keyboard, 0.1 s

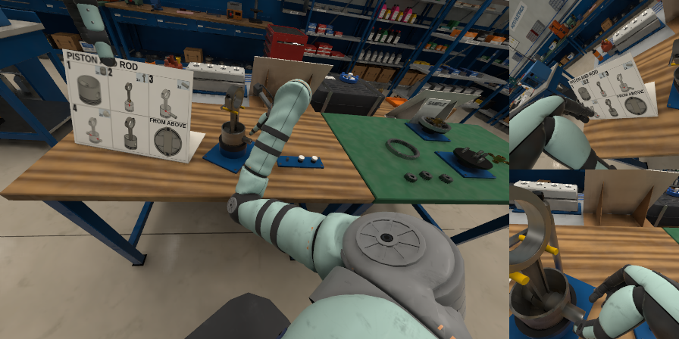R 38 327 489, -59 81 3, 42 27 87, 17, tips 13 18 105, 13 60 105, 5 36 62. L -177 65 246, 0 100 0, 60 0 -80, 81, tips 13 10 103, 18 -89 104, 3 -90 105. Base. Camera 462, 8 72 68, 99 -11 0

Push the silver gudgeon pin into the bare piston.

R> a1 f9 s3
